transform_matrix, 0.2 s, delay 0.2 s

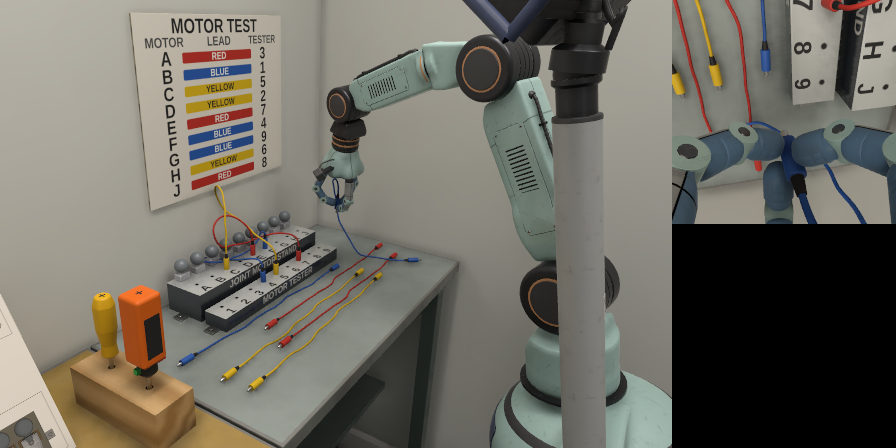R 495 -149 167, 15 -13 -98, 82 -53 20, 7, tips 0 -9 141, 12 7 132, -11 3 132. Base. Camera -106 853 587, 48 -79 -37, -85 -53 3
matrix: 0.546 0.823 0.154 0.495 0.837 -0.532 -0.128 -0.149 -0.024 0.199 -0.980 0.167; gripper: 0.007; thumb: 0.000 -0.009 0.141; index: 0.012 0.007 0.132; middle: -0.011 0.003 0.132
base: 0.000 0.000 0.000

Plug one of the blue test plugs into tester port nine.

matrix: 0.280 0.932 0.231 0.519 0.959 -0.264 -0.101 -0.173 -0.033 0.250 -0.968 0.149; gripper: 0.000; thumb: 0.000 -0.005 0.139; index: 0.000 0.002 0.123; middle: 0.003 0.000 0.121
